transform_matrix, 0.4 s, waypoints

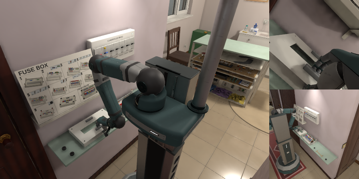R 75 -366 50, 0 -29 -96, 0 -96 29, 36, tips 16 22 124, 21 73 125, 4 73 125. Base. Camera 553 341 936, -63 -54 -56, -67 75 3
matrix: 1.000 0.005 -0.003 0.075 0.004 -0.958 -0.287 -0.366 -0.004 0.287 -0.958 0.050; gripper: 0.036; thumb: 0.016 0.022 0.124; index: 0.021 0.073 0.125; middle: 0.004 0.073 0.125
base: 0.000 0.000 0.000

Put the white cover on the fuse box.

matrix: 1.000 0.005 -0.012 0.071 0.002 -0.954 -0.299 -0.371 -0.013 0.299 -0.954 0.149; gripper: 0.021; thumb: 0.019 0.056 0.111; index: 0.020 0.049 0.118; middle: 0.005 0.061 0.121
base: -0.001 0.000 0.000
